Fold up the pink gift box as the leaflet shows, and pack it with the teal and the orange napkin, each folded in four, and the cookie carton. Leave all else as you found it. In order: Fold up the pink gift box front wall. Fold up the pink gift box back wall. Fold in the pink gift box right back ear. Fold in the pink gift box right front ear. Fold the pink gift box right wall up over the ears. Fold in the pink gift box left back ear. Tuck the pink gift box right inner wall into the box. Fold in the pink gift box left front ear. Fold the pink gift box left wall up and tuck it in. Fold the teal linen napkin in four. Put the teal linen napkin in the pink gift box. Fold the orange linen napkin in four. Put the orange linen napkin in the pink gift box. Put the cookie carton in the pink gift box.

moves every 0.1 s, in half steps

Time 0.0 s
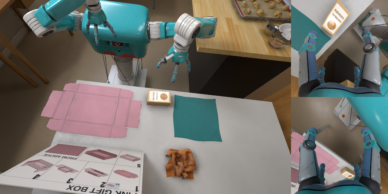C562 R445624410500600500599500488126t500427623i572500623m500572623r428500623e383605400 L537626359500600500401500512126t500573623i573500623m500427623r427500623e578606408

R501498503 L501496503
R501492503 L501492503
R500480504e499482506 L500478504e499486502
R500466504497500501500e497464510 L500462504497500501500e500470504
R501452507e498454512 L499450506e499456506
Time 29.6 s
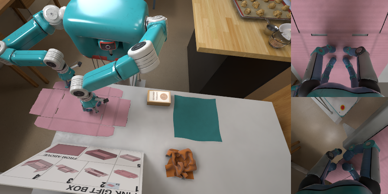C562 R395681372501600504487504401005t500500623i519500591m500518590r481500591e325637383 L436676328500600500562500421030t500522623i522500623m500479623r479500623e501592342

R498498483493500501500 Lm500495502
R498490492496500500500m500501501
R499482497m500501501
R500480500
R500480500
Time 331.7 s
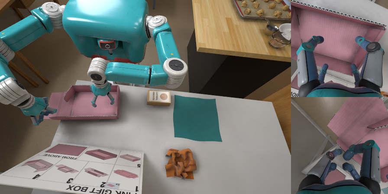C562 R390655310500600500600500500006t500500623i519500591m500520591r481500591e344613364 L450657335485599498549510587100t500557623i557500623m500443623r443500623e531608338

R499502486 L485500503496536507500
L486502501496534507500
L493514501497522510500
L499526502499508511500
L505530503501500512500
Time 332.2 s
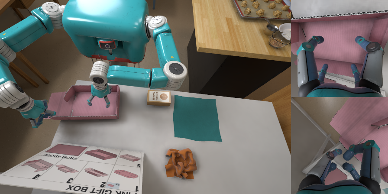C562 R389656307500600500600500500006t500500623i519500591m500520591r481500591e346613363 L447660335477597500569517570100t500557623i557500623m500443623r443500623e532613337

L504530502501498512500
L504530502500500513500
L504528502500500513500
L502518501
hold
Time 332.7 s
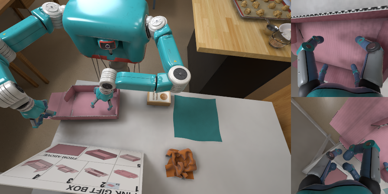C562 R389656307500600500600500500006t500500623i519500591m500520591r481500591e346613363 L447669335466594500567524570100t500557623i557500623m500443623r443500623e538620339

hold
hold
R506506497500498500500 L500500500500498500500
R512516495500496500500 L497504496
R514520494500496500500 L498506495500496500500
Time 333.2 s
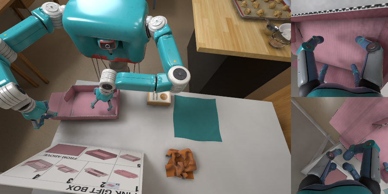C562 R391658306500600500600500502006t500500623i519500591m500520591r481500591e347614363 L447670334466594500566524571100t500557623i557500623m500443623r443500623e538620339

R513518493500496500500 L497504496
R508516498 L497504496500496500500
R504516502 L497506496
R501514503 L498506499
R499512502 L499506502
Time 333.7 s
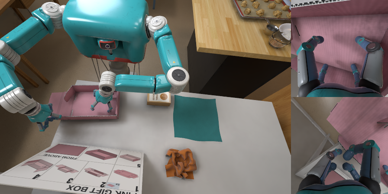C562 R392663305500600500600500503006t500500623i519500591m500520591r481500591e348617362 L446672333466594499564524573100t500557623i557500623m500443623r443500623e537621338

R499512502 L500506500
R498512504 L500508500
R501508503 L500512500
L500516500t500500501
hold
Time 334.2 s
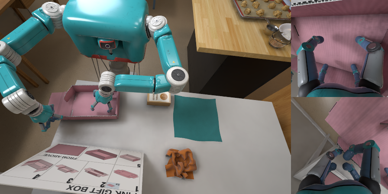C562 R392666306500600500600500504006t500500623i519500591m500520591r481500591e348618362 L446672333466594499564524573101t500557622i557500623m500443623r443500623e537622338

hold
Lt500499501
hold
R499496502
R494496511
R492496523
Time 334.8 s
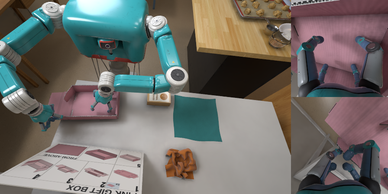C562 R392666307500600500600500503006t500500623i519500591m500520591r481500591e347618363 L446672333467594499564523573101t500557623i557500623m500443623r443500623e536621338

R495496531 Lr499500501
R498498533
R502500535e477494513
R504498534
R512496533
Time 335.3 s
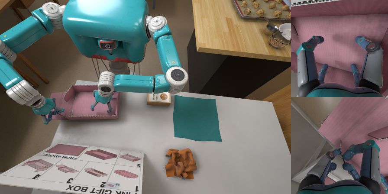C562 R391667315500600500600500503006t500500623i519500591m500520591r481500591e341618366 L446672333467595499564523573101t500557623i557500623m500443623r443500623e536622338

R517498532 Lr499500501
R521498529t500499500
R523498526
R526498523
R530496521
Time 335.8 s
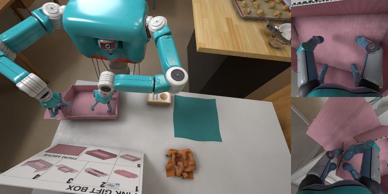C562 R396667323500600500600500503007t500499623i519500591m500520591r481500591e340619366 L446672333467595499564523573101t500557623i557500623m500443623r444500623e536622338

R533496515 Lt500498501
R535498512t500501500
R535498507
R535498503
R535496498t500502499
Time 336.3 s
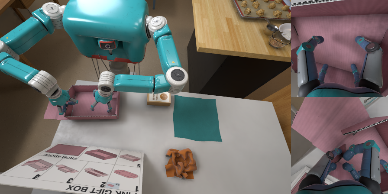C562 R406667326500600500600500503007t500499624i519500591m500520591r481500591e345619363 L446672333467595499564523573100t500557623i557500623m500443623r444500623e536621338

R535496494
R531498489
R528498486
R526496485 Lr498500500
R523496483 Lt500498500
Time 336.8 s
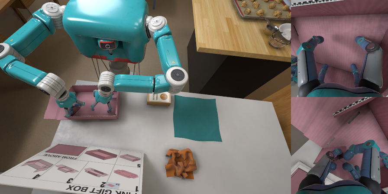C562 R414667323500600500600500503007t500500623i519500591m500520591r481500591e353619360 L446672333467595499564523573100t500557623i557500623m500443623r444500623e536621338

R518498483t500502499
R517498482
R514496483
R511496483
hold
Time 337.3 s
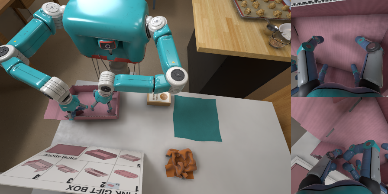C562 R418666319500600500600500503005t500501623i519500591m500520591r481500590e359619357 L446672333467595499564523573100t500557623i557500623m500443623r443500623e536622338

hold
Lt500498501
Rt500500499r500500501
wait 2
Rt500499500r499500501
Rt500500501
R499500497
hold
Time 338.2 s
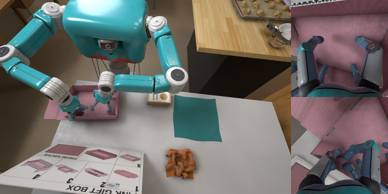C562 R419666318500600500600500503006t500501623i519500591m500520591r480500591e359619357 L446672333467595499565523573100t500557623i557500623m500443623r443500623e536622338

hold
Rt500499500
Lr498500500
R500498500
R494496508
R487494516
R483492518r501500500
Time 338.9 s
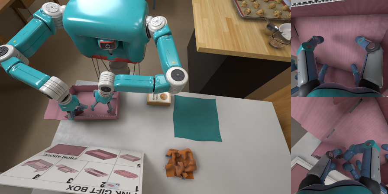C562 R418666319500600500600500504006t500500623i519500591m500520591r480500591e357619358 L446672333467595499565523573100t500557623i557500623m500443623r443500623e536622338

R482490517
R480488516
R478486515
R477482513
R477480513
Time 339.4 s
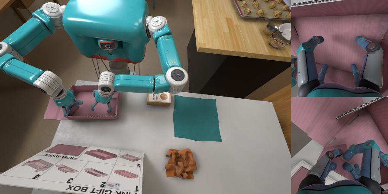C562 R412663324500600500600500503007t500500623i519500591m500520591r481500591e350618361 L446672333467595499565523573100t500557623i557500623m500443623r443500623e536622338

R477478508
R476476507
R476476507
R476478510e477482513
R474484515
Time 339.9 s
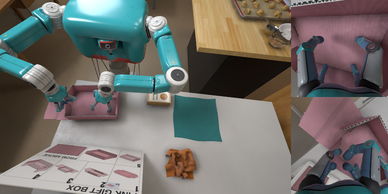C562 R406659326500600500600500503007t500500623i519500591m500520591r481500591e345615364 L446672333467595499565523573100t500557623i557500623m500443623r443500623e536622338

R472490523
R471496528
R472496531 Lr498500501
R473498533
R475502534
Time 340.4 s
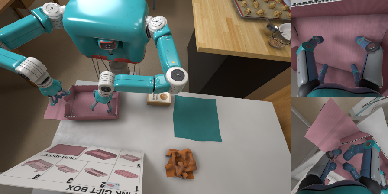C562 R398657334500600500600500504007t500500623i519500591m500520591r481500591e336614370 L446672333467595499565523573100t500557623i557500623m500443623r443500623e536622338

R479504534
R484506534
R486508534
R487508532 Lt500497501
R493504521
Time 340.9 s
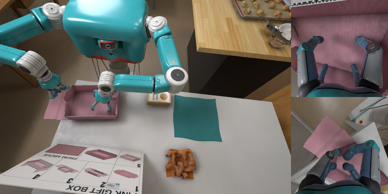C562 R393660344500600500600500503007t500500623i519500591m500520591r481500591e329615375 L446672333467595499565523573100t500557623i557500623m500443623r443500623e536622338

Lr498500500
L502516501
hold
hold
R502504501
R504510502 Lr498500500
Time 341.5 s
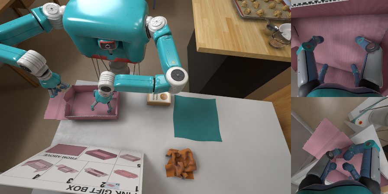C562 R393660345500600500600500503007t500500623i519500591m500520591r481500591e329615376 L446672333467594499565523573100t500557623i557500623m500443623r443500623e536622338

R505512503
R505512503
R505512503 Lt500498500
R506512501
R514506494
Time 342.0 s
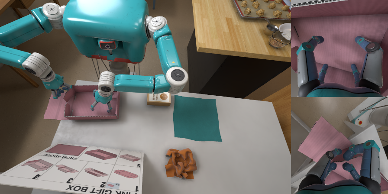C562 R394664346500600500600500504007t500500623i519500591m500520591r481500591e329617375 L446672333467594499565523573100t500557623i557500623m500443623r443500623e536622338

R524498485 Lr498500500
R529496484 Lt500498501
R530496487
R533496490
R535496494
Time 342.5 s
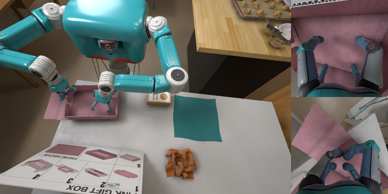C562 R401664342500600500600500503007t500500623i519500591m500520591r481500591e336618369 L446672333467594499565523573100t500557623i557500623m500443623r443500623e536622338

R534498500
R532498504
R532498508t500501500
R531498514
R527498517
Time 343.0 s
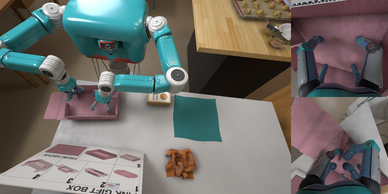C562 R411664344500600500600500503007t500499624i519500591m500520591r481500591e343619365 L446672333467594499565523573100t500557623i557500623m500443623r443500623e536622338

R524498519
R518498521
R515500519t500502499
R511500517
R508498515
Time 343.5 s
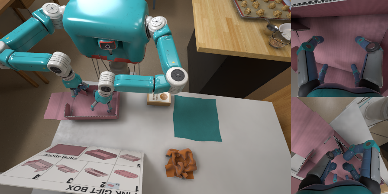C562 R415665349500600500600500504006t500500624i519500591m500520591r481500591e345619363 L446672333467594499565523573100t500557623i557500623m500443623r443500623e536622338

R504498514
R505498512
hold
hold
hold
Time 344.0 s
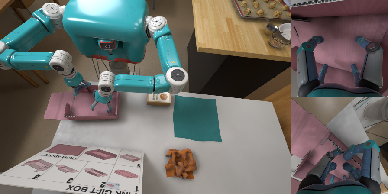C562 R416665351500600500600500504006t500500623i519500591m500520591r481500591e346619363 L446672333467594499565523573100t500557623i557500623m500443623r443500623e536622338

R495494493t500501499
R491492484
R486490479t500501499 Lr498500501
R486490479
R485488481
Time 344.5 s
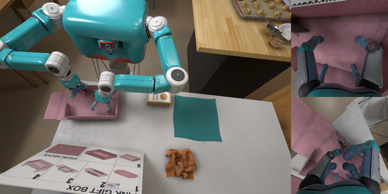C562 R414664348500600500600500503005t500501622i519500591m500520591r481500591e344619364 L446672333467594499565523573100t500557623i557500623m500443623r443500623e536622338

R483486482
R481482481t500499500
R480482482t500499501 Lr498500500
R482480483
R483478484
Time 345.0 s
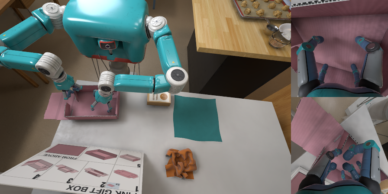C562 R409660343500600500600500504006t500500623i519500591m500520591r481500591e342616365 L446672333467594499565523573100t500557623i557500623m500443623r443500623e536622338

R483480484
R482482483
R482486479
R485492474
R485498469e499490502
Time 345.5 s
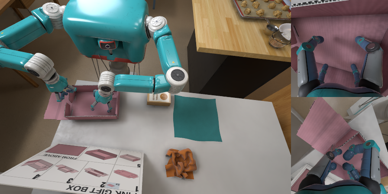C562 R404656337500600500600500503006t500500623i519500591m500520591r481500591e340615367 L446672333467594499565523573100t500557623i557500623m500443623r443500623e536622338

R485500469e496494503
R485500469
R485502469
R487502470 Lt500499501
R490504472
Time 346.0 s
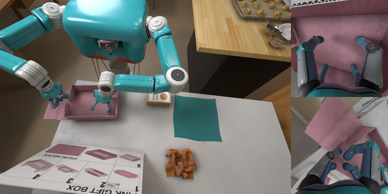C562 R400657329500600500600500503006t500500623i519500591m500520591r481500591e340614366 L446672333467594499565523573100t500557623i557500623m500443623r443500623e536622338

R489506474
R489506474 Lr498500500
R491506475
R493506476
hold
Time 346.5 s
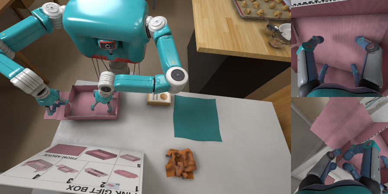C562 R398659322500600500600500503006t500500623i519500591m500520591r481500591e342615365 L446672333467594499565523573100t500557623i557500623m500443623r443500623e536622338

R498500495
Lt500499500
hold
hold
R500502500
R501510498
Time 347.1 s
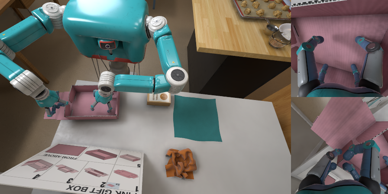C562 R397660321500600500600500503006t500500623i519500591m500520591r481500591e342616365 L446672333467594499565523573100t500557623i557500623m500443623r443500623e536622338

R501514498
R501512498
R499512497
R502512496
R516506504 Lt500499501
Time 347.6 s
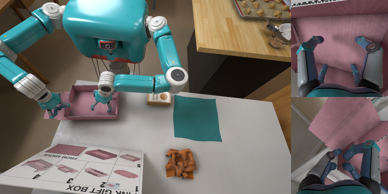C562 R397664320500600500600500503006t500500623i519500591m500520591r481500591e342618365 L446672333467594499565523573100t500557623i557500623m500443623r443500623e536622338

R530500512
R536498513
R534496509
R532496504
R533498497
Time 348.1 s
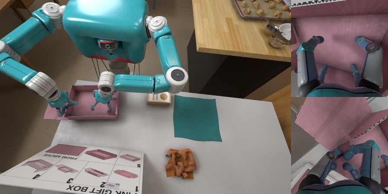C562 R406664323500600500600500503006t500500623i519500591m500520591r481500591e347618362 L446672333467594499565523573100t500557623i557500623m500443623r443500623e536622338

R533498493
R531498489
R528498486
R525498484
R519498481
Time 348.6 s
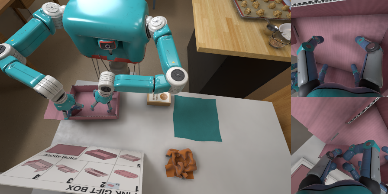C562 R414665319500600500600500503007t500500624i519500591m500520591r481500591e355619359 L446672333467594499565523573100t500557623i557500623m500443623r443500623e536622338

R517498482
R511498483
R509498484t500501499
R505498487
R506498489
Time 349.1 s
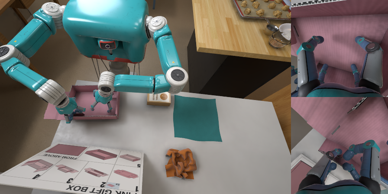C562 R417665315500600500600500503006t500500623i519500591m500520591r481500591e359619357 L446672333467594499565523573100t500557623i557500623m500443623r443500623e536622338

hold
R502496496
hold
hold
hold
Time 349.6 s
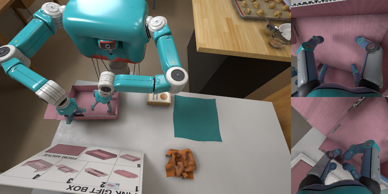C562 R417665314500600500600500503006t500500623i519500591m500520591r481500591e360619357 L446672333467594499565523573100t500557623i557500623m500443623r443500623e536622338

R495496509
R489492517 Lr499500500
R487490520
R485490519
R483490518e477490508
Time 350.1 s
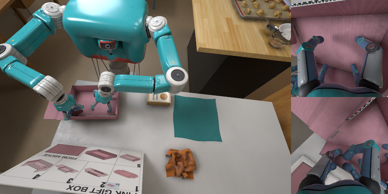C562 R414663319500600500600500503006t500500623i519500591m500520591r481500591e356618358 L446672333467594499565523573100t500557623i557500623m500443623r443500623e536622338

R482488517 Lr499500501
R482484517
R480482516 Lt500499500
R481480515
R480478512
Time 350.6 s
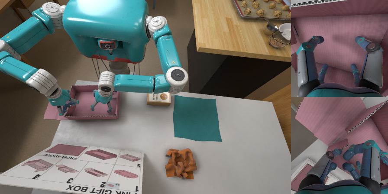C562 R409659323500600500600500503006t500500623i519500591m500520591r481500591e350616361 L446672333467594499565523573100t500557623i557500623m500443623r443500623e536622338

R478478511
R474480511500502500500
R469484511503510495500
R464488508504520488500 Lt500499501
R460492508503524486500
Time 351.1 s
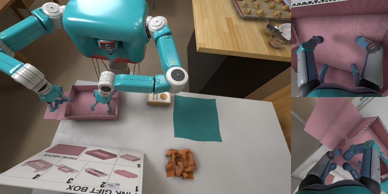C562 R401656326506600501600494493006t500500623i519500591m500520591r481500591e342615365 L446672333467594499565523573100t500557623i557500623m500443623r443500623e536622338

R457492509503526486500
R454492509505526487500
R452494508505526487500
R453496507503526486500
R452498506503524486500
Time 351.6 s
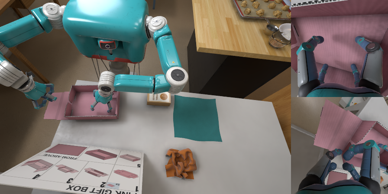C562 R389655328519598501594482469006t500500623i519500591m500520591r481500591e329616375 L446672333467594499565523573100t500557623i557500623m500443623r443500623e536622338

R449504507506524485500
R444512506509526482500
R443516505511526479500e464508546
R442518503511526479500 Lr498500500
R442518503509524480500
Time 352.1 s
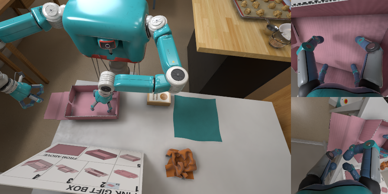C562 R374659330536593503579471447006t500500623i519500591m500520591r481500591e319619387 L446672333467594499565523573100t500557623i557500623m500443623r443500623e536621338

R441520505510524481500
R441518505510524481500
R445518505510524481500
R466510504507516488500
R487502502
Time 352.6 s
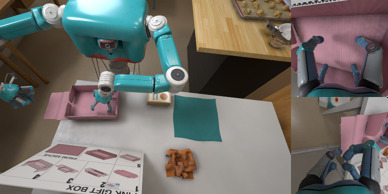C562 R362663331550586502563465431006t500500623i519500591m500520591r481500591e313622398 L446672333467594499565523573100t500557623i557500623m500443623r443500623e536621338

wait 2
Rt500496502i501500503m500501503r499500503
Rt500478507i508500518m500508518r492500518
Rt500457508i528500531m500528531r472500531
Rt500443502i542500529m500542529r457500529
Rt500451496i545500515m500545515r455500515
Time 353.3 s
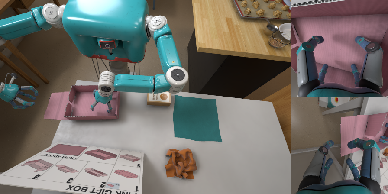C562 R362663331550587502563465431068t500461631i542500621m500542621r458500621e313622398 L446672333467594499565523573100t500557623i557500623m500443623r443500623e536621338

Rt500469493r470500502
Rt500483494i515500498
hold
hold
R498508499499500493500t500508499i492500500m500492500r508500500
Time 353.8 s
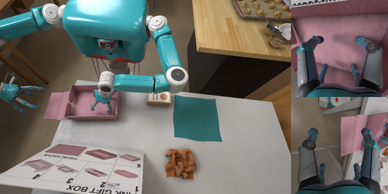C562 R362663331550587502563465431126t500428624i572500623m500572623r428500623e313622398 L446672333467594499565523573100t500557623i557500623m500443623r443500623e536621338

R496520500500500484500t500512500i488500500m500488500r511500500
R494524499501500480500t500511500i488500500r511500500
R494524499501500482500t500508499i490500499m500491499r510500499 Lr499500500
R496524500501500482500t500506499i489500499m500490499r510500499
R495524502501500482500t500505500i489500500m500489500r510500500
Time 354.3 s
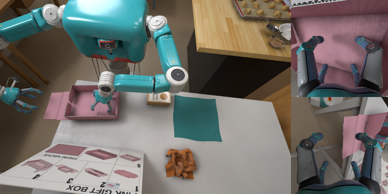C562 R361669331563577502557455431100t500443623i556500623m500557623r444500623e313628400 L446672333467594499565523573100t500557623i557500623m500443623r443500623e536621338

R494524499501500482500t500506500i487500500m500488500r512500500
R494524499501500482500t500507500i494500500m500489500r511500500e501520503
R495524502501500482500t500507500i495500500m500495500r505500500
R495522502499500481500t500508500i496500500m500495500r504500500
R498520499500500484500t500504500i499500500m500499500r501500500 Lt500500501
